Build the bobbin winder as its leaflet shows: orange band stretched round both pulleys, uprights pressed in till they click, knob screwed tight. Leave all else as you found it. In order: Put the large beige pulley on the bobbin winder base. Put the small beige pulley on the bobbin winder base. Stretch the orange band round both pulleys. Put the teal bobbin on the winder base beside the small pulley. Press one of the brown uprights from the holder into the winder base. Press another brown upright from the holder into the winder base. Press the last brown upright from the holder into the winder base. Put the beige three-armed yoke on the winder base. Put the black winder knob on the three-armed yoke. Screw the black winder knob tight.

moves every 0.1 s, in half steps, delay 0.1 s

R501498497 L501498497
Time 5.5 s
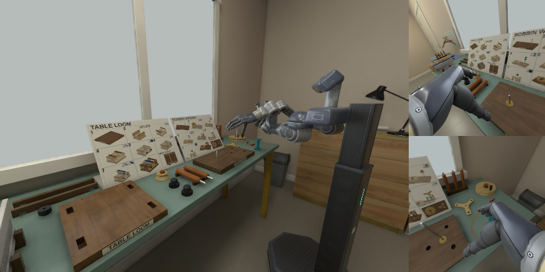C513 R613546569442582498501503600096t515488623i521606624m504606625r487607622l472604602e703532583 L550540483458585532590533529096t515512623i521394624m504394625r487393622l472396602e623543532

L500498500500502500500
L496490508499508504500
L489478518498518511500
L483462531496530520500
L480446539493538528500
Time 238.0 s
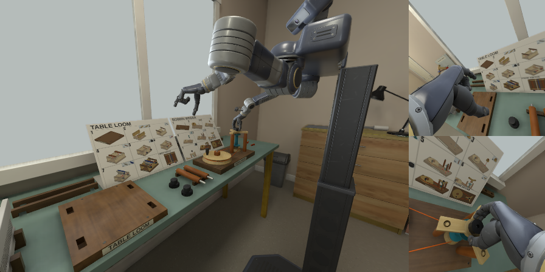C513 R569553562501600500447501585046t515517624i524577625m506577625r490540566l479539560e654470545 L478506431462591516591540488057t515502624i515404625m506456574r490460566l478461560e518471340

R502498499501472502500
R502498499500486500500i500495500m500495500
Rt500504500i500495500m500495500
R502500499500502500500t500504500i500495500m500495500e492494501
R501500497501508502500t500506499i499497499m500497499
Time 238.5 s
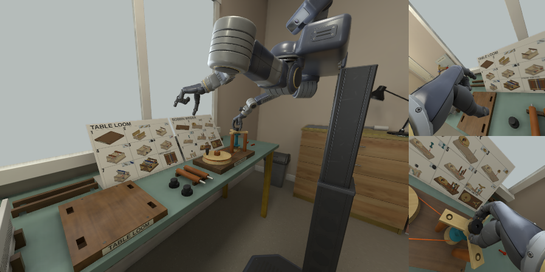C513 R569553562501600500432501573036t515521624i524571625m506572625r490540566l479539560e659468543 L478507431462591516591540488057t515502624i515404625m506456574r490460566l478461560e517471340

R501500497500520500500t502523493i498490497m500490496r500500498l500501498
R503500497500536500500t504539485i498482494m500483492r500500497l501500497
R502498499500554500500t506542482i498479493m499479491l501500497e459518510
R503498501500570500500t508542482i497478493m499477491r500500497l501501497
R503498501500572500500t511541481m499476490r500500497l501500497e440518510
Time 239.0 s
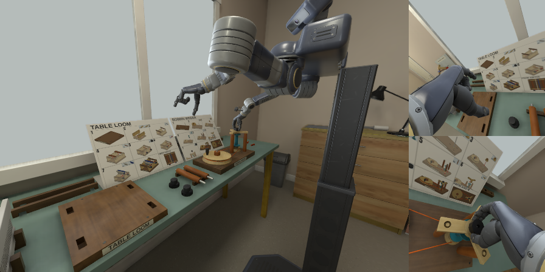C513 R568553562500600499460501592030t510525624i525568625m506571625r490540563l479539557e654470545 L478507431462591516591540488057t515502624i515404625m506456574r490460566l478461560e518471340

R504498501500562500500l500500498
R506498500500546500500t516542481r500500497l500500498
R508498499499528498500
R508498497499514498500t520542481r500501497l500501498
hold
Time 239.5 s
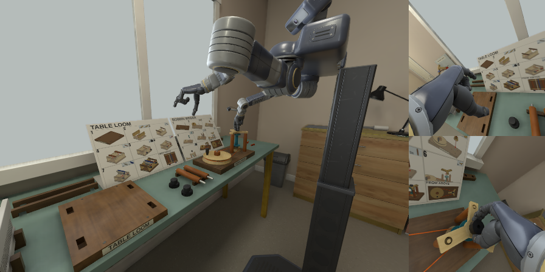C513 R568553562500600499502501600029t505525623i525567625m509571625r490540559l479540553e642475546 L478507431462591516591540488057t515502624i515404625m506456574r490460566l478461560e518471340

R508498497500504500500t521542480m496475489l500501498
Rt521542480r499501498
Rt522543480l500501499
Rt512523494i497489497m498487496r500501500
Rt499500500i500499500m501500500r501499501l500500501
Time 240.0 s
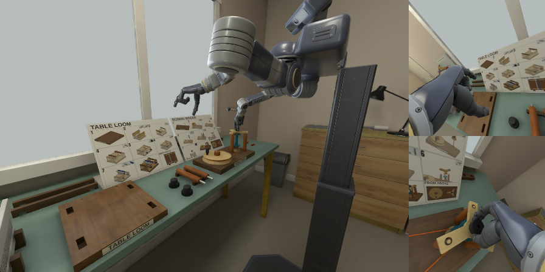C513 R568553562500600500503500600030t508525623i525567625m509571625r490542556l478541551e641475546 L478507431462591516591540488057t515502624i515404625m506456574r490460566l478461560e518471340

Rt499499500i500501500m501501500
Rt499498500i500502500m500502500
Rt500497500i500503500m500503500
Rt502491500i499507500m499507500r500500502l500500501
Rt505493500i499508500m498506500r500498503l500500503
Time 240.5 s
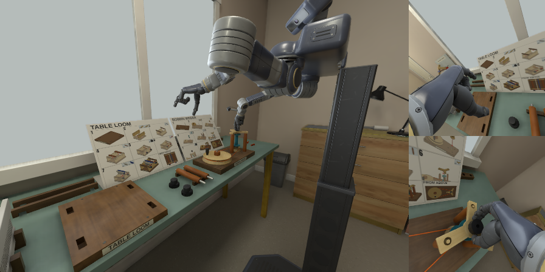C513 R569553562500600500504500600038t506521624i526572625m510575626r491541557l478541552e641475546 L478507431462591516591540488057t515502624i515404625m506456574r490460566l478461560e518471340

Rt507496501i498506500m497502500r499499505l501498505
Rt506500501i499501500m498497500l500499503
hold
Rt502501500r500500502l500500502
Rt501501500r500500502
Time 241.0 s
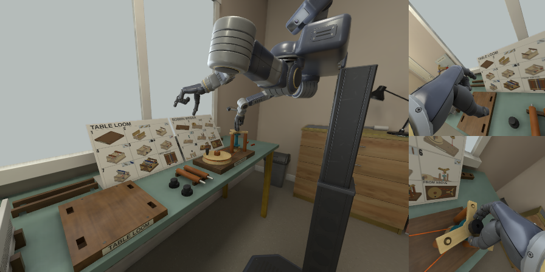C513 R569553562500600500504500600047t514516625i524577625m507577626r490539563l478540556e641475546 L478507431462591516591540488057t515502624i515404625m506456574r490460566l478461560e518471340

R504498499500496500500r500500502e500494500
R504498499500488500500l501500501e504488499
R502500499500472500500r500501501
R502500499500450500500r500501501l500500501
R502498499500436500500e555488494
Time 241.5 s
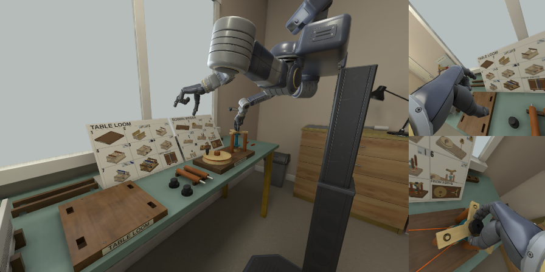C513 R568553562500600499488501599045t515517625i524577625m507577626r490540565l479540559e644473546 L478507431462591516591540488057t515502624i515404625m506456574r490460566l478461560e518471340

R504498501500432500500r500500501
R504498501501444502500t500505500i499495500m499494500e545482491
R502498499501464502500
R501498497500482500500t500505500i500495500m500494500
Rt500505500i500495500m500494500
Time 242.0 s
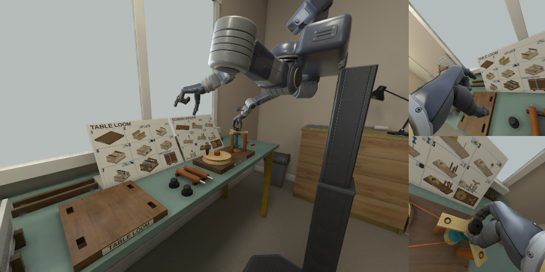C513 R569553562501600500442500582037t515521625i523573625m506572626r490540566l478540559e656469544 L478506431462591516591540488057t515502624i515404625m506456574r490460566l478461560e518471340

R499498498500504500500t500505500i500495500m500500499
R501498497500512500500t500501500i500499500m500498499
R501500497500528500500t502518495i499493498m500491496r500500499l501500499
R501500497500550500500t504533489i498486496m500483494r500500497l501500497
R501500497500564500500t505532489i498485496m499483494e446514510
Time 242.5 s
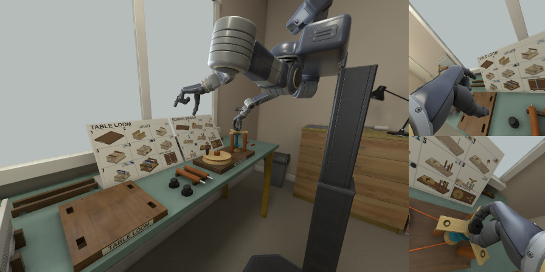C513 R569553562501600500455501589033t513523624i524570625m507571625r490540566l479540559e654470545 L478507431462591516591540488057t515502624i515404625m506456574r490460566l478461560e518471340

R502498499500570500500t508535487i498483495m499480493r500500497
R504498499500558500500t513538484i497482494m498477491r500500497l500500498
R508498497500538500500t518542482i496482494m498475490l500500498
R510498499500520500500t522541481m498475489r500500497l501501498
Rt523541481r500500497l501501498
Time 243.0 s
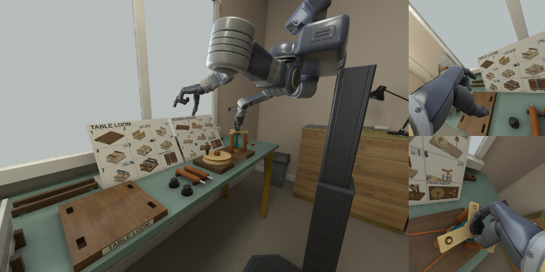C513 R568553562500600500501500600028t502526623i525566625m507571625r490540561l479540555e642475546 L478507431462591516591540488057t515502624i515404625m506456574r490460566l478461560e518471340

Rt524541481m498474489l500501498
R508498499499504498500t524541481r500501497l500500498
Rt525541480i496481493l500500498
hold
R508496499t514523494i497490497m498486495
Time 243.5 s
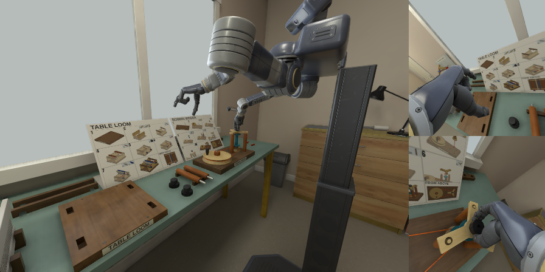C513 R568553562500600500502500600029t504526623i525567625m508572625r490540557l479541552e641475546 L478507431462591516591540488057t515502624i515404625m506456574r490460566l478461560e518471340

Rt499500500i499500500m500499500r500499501l500500501
R506494500t498499500i499501500m500501500
Rt499498500i499502500m500502500
Rt500497500i500503500m500503500
Rt503491500i499507500m500507500r500500502l500500502
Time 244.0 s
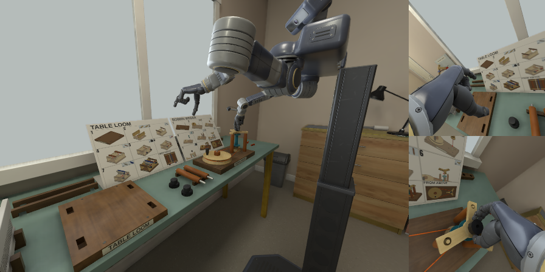C513 R569553562500600500504500600034t504523623i526571625m508574626r491540558l478541552e642475546 L478507431462591516591540488057t515502624i515404625m506456574r490460566l478461560e518471340

Rt507491501i499510500m499507500
Rt508494501i498507500m499503500r500501505l501498503
Rt507499501i499502500m499499500r500500504l501498503
Ri499498500l501499503
R501500497t503501500m499498499r499500502l500500502
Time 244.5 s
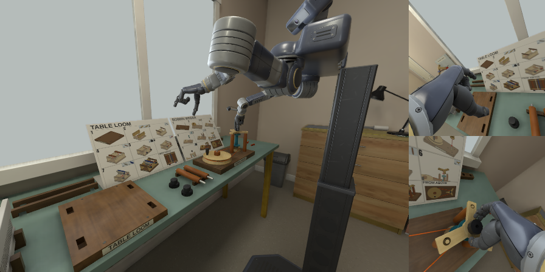C513 R569552562500600500504500600050t513515624i524579625m507579626r491540563l479539556e641475546 L478507431462591516591540488057t515502624i515404625m506456574r490460566l478461560e518471340

R501500497r499500502l500500502
Rl500500502
Rr500500502
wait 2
R502480499e497484499
R502462499500498500500t500496500i500504500m500505500e506470498
